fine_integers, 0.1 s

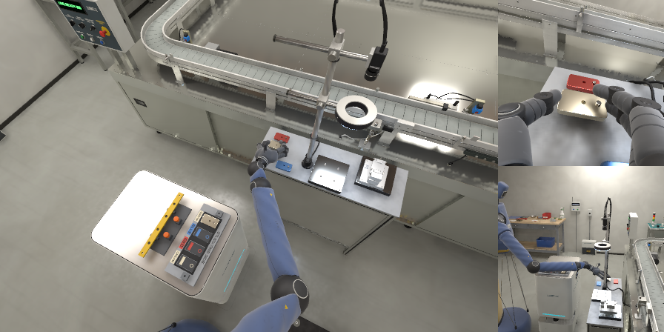R 1134 -430 12, 86 -27 -44, -24 -96 13, 61, tips 0 -43 176, 15 28 176, -15 52 178. Base. Camera 362 -465 1111, 49 12 -86, 13 -99 -7
113361,-43044,1241,24767,-2008,15062,6058,0,-4338,17613,1517,2764,17552,-1517,5175,17815,0,0,0

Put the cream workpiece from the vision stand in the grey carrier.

111584,-41932,4132,24775,-2008,15057,4561,0,-2516,17232,1517,2677,17509,-1517,2604,17410,6,-12,-1
